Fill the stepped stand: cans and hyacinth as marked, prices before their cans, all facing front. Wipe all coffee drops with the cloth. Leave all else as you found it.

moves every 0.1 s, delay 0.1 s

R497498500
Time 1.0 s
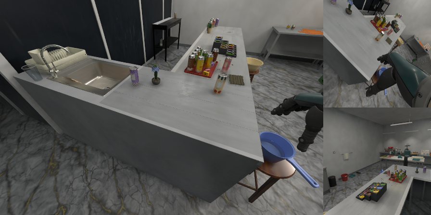C544 R586570302500600500512500599096t515488623i521606624m504606625r487607622l472604602e628561221 E509543

hold
Ri501500500r500489501l500498501
R498499501i502500500m501500500r500458494l502476507
Ri502500500m502500500r502437467l506446496
Rm502500500r503451448l507440468
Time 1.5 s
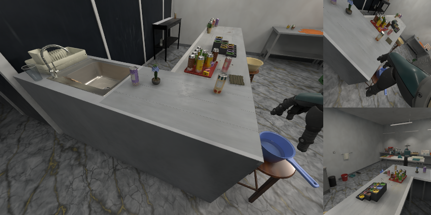C544 R586570302500600500512500599096t515488623i523605624m505606625r488560612l474575609e628561221 E509543

Rr502479458l505463455
Rl501490466
Rl500501485
Rr500500498l501500496
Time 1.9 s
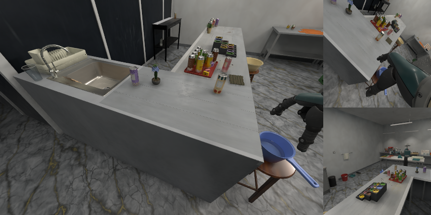C544 R586570302500600500512500599096t515488623i523606624m506606625r490539570l478538563e628561221 E509543

R497496500r500500498l501500498
R497492500r500500498e500494500
R497486501r500500498l500501498e500487500
R498479501l500501499e500481500
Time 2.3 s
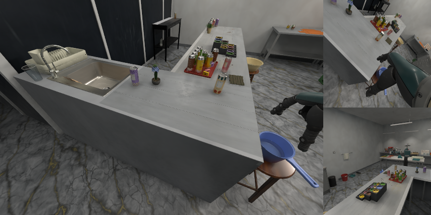C544 R586569302500600500512500599096t515488623i523606624m506606625r490539568l479538560e628561221 E509543

R497474501e500480504
R497471501r500501499e500480506
R497472501e500478503
R498473500r500501499e500475499
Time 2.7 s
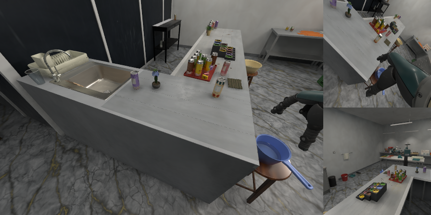C544 R586568302500600500512500599096t515488623i523606624m506606625r490540567l479539560e628563224 E509543

R498475500e500473496
R497474500e500474498
R497475500e500474498
R497476501e500476498
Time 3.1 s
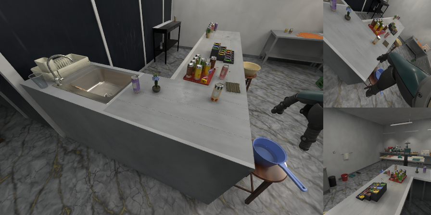C544 R586568302500600500512500599096t515488623i523606624m506606625r490540566l479539560e628563224 E509543

R498476501e500476498
R498476500e500475497
R498478500e500476496
R497481500e500478495
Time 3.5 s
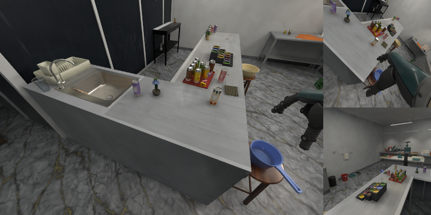C544 R586568302500600500512500599096t515488623i523606624m506606625r490540566l479539560e628563224 E509543

R497481500e500479496
R497480500e500479496
R498480500e500478495
R498483500e499478492
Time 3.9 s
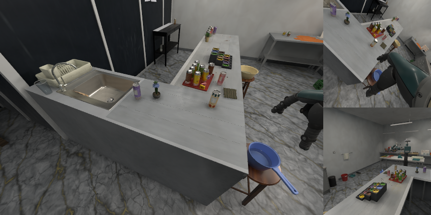C544 R586568302500600500512500599096t515488623i523606624m506606625r490540566l479539560e628564224 E509543

R498489500e499480490
R497495500e499488492
hold
hold
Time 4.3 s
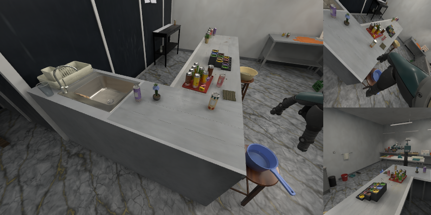C544 R586570302500600500512500599096t515488623i523606624m506606625r490540566l479539560e628561221 E509543

hold
hold
R497498501500501501500
R496500502500502502500
R495502504500504505500e499501500
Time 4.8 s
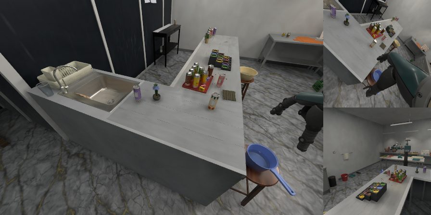C544 R586570302499600500513501599096t515488623i523606624m506606625r490540566l479539560e628561221 E509543

R493503505499505507500e501500499
R493504507499507510500
R492506509499509512500
R491508510498512514500e501502501
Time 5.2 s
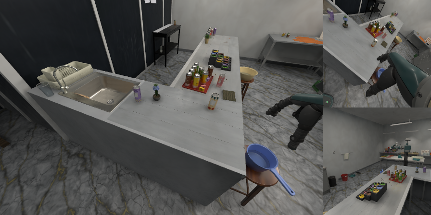C544 R584572304487599499521504598096t515488623i523606624m506606625r490540566l479539560e628562222 E509543

R490509511498513516500e500502499
R490510512497515518500e500500500
R490512514496517521500
R490513515496520522500
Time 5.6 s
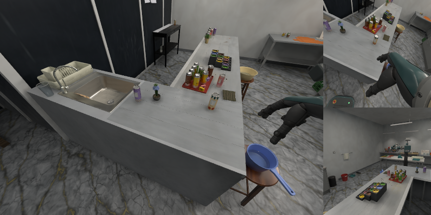C544 R579577309460592500540518590096t515488623i523606624m506606625r490540566l479539560e628565224 E509543

R491516516494522523500e501501497
R491517517493523525500
R490516518492525527500
R486515520492526530500e499507503
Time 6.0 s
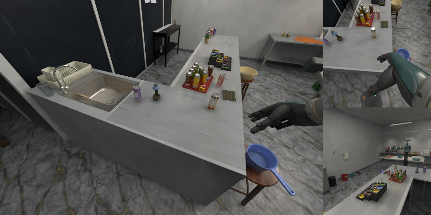C544 R575583317432573509556544571096t515488623i523606624m506606625r490540566l479539560e627567225 E509543

R477509525493525537500e499509504
R465499530494524545500e497518511
R458488534493523553500e495527516
R459479536491523559500e493531516
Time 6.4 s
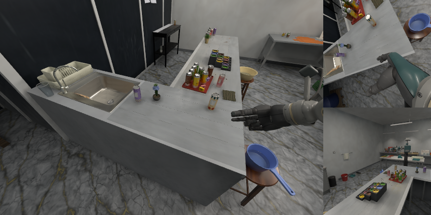C544 R561582329408524530537581546096t515488623i523606624m506606625r490540566l479539560e626576230 E509543

R466475536487522562500e491532517
R475475535483521564500e488534517
R484478535478519566500e486535517
R492483536475517568500e483535517
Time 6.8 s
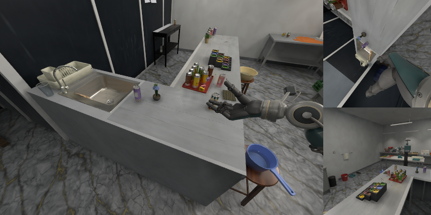C544 R551570345431460560465591521096t515488623i523606624m506606625r490540566l479539560e621589237 E509543

R499491536472514568500
R504500535470512569500
R506510533469510569500
R507520532469508568500
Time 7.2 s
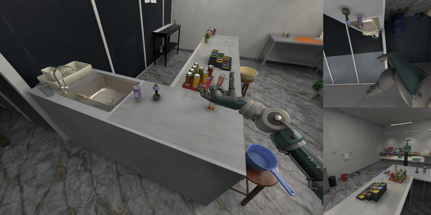C544 R555569361491455589404527504096t515488623i523606624m506606625r490540566l479539560e613602244 E509543

R506529529470506567500
R503537527471506567500
R498543523472506565500e469532511
R493548519473505563500e471527510
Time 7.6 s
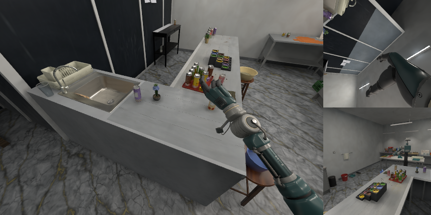C544 R558583372519499598414451516096t515488623i523606624m506606625r490540566l479539560e605613248 E509543

R489550515474506561500e471523509
R485552511475507558500e470522508
R480553507476509554500e470520507
R478551503478511551500e470519507
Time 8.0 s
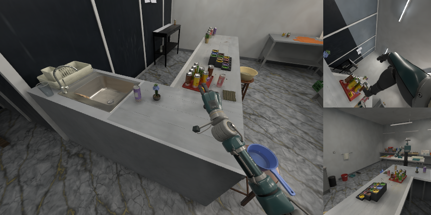C544 R552609378502553585487416553096t515488623i523606624m506606625r490540566l479539560e589625252 E509543

R478547500480513547500e469518506
R478544497481514542500e469516504
R478540494483515537500e469514504
R477536492484515533500e471512503
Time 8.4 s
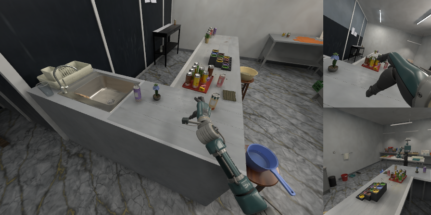C544 R542629377478569569544444570096t515488623i523606624m506606625r490540566l479539560e577632253 E509543

R477533491485514529500e473510502
R479528490486512525500e476508502
R481524490488511521500e480506501
R483520490490510517500e483505501
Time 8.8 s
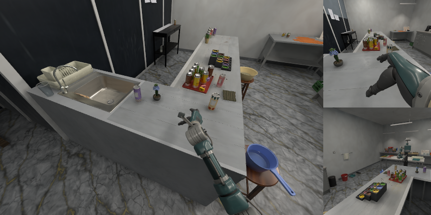C544 R535640373464571560569477568096t515488623i523606624m506606625r490540566l479539560e569635254 E509543

R485516492492508514500e486504501
R488511493494506510500e490503501
R492507495496504506500e494501501
R495503497498502503500
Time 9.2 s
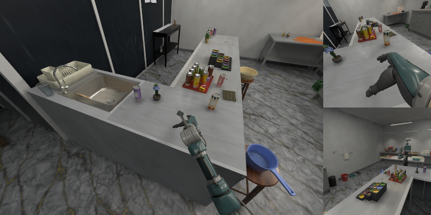C544 R529646370458571557579498562096t515488623i523606624m506606625r490540566l479539560e563637253 E509543

hold
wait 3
R498499499
R498499498
hold
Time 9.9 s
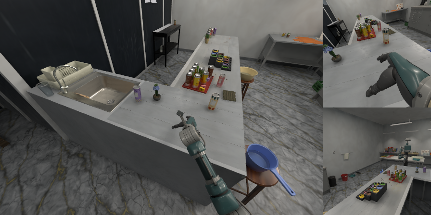C544 R529647370457571556579500561096t515488623i523606624m506606625r490540566l479539560e562637254 E509543

R498499499
hold
hold
R499494499t500504501i500493501m500496500e505498504
R499490499t500505501i500492501m500495500e508496506
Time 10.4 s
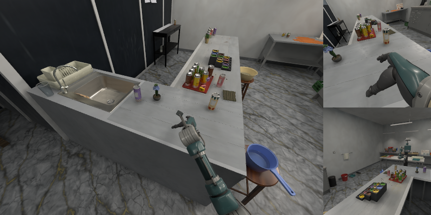C544 R528647370457571556579500561096t515488623i523605624m506606625r490540566l479539560e561637253 E509543

R499492499500500500500t500504501m500495500e507496505
Rt500505500m500495500
Rt500508502i500497501m500497501r500500499l500500499
Rt500502500i501500500m500498500l500500499
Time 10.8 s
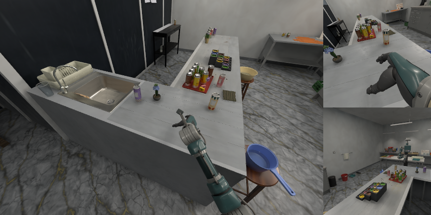C544 R528644370457571556579500561088t515495624i523597625m506599625r490540566l479539560e564636255 E509543

R499499499l500500501
Rl500500501 B504503500
R499499499i500501500 B511507500
B520513500
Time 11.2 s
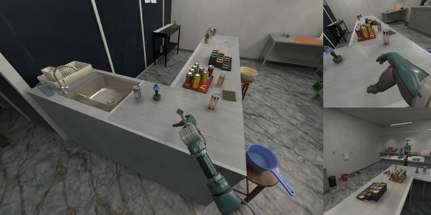C544 R528644370457570556579500561087t515496624i524598625m506598625r490540566l478539560e563636256 E509543

Rr500500501 B527519500
B534524501
B541528501
B546532501
